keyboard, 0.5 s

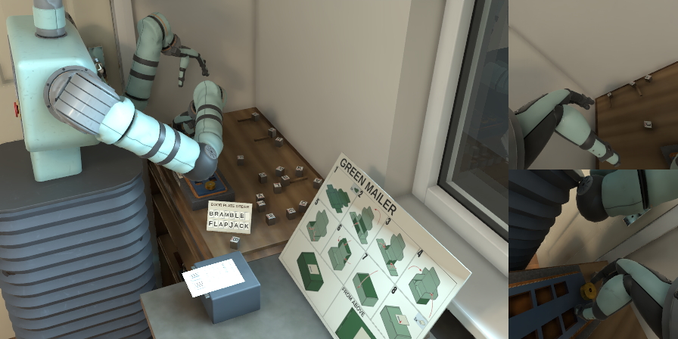R -210 864 1473, -2 100 4, -80 -3 60, 28, tips 13 11 104, 13 67 105, 5 36 62. L -183 708 1578, 10 99 -5, -67 3 -74, 81, tips 12 10 103, 20 -89 104, 5 -89 105. Base. Camera 933, 0 55 84, 100 0 0

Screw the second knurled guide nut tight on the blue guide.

R> a29 f1 w2 k2 l1
